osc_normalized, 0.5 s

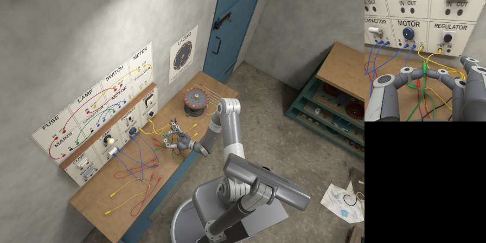R 588 149 961, 72 66 -21, 68 -74 0, 5, tips 0 -16 159, 30 93 177, 0 12 162, -30 93 177. Base. Camera -119 443 2381, 47 -26 -85, -38 -92 7

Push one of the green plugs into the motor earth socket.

[-0.014, -0.073, 0.000, 0.000, 0.000, 0.000, 1.00, 0.000, 0.000, 0.000, 0.000, 0.000, 0.000, 0.000, 0.000, 0.000, 0.000, 0.000, 0.000, 0.000, 0.000, 0.000]
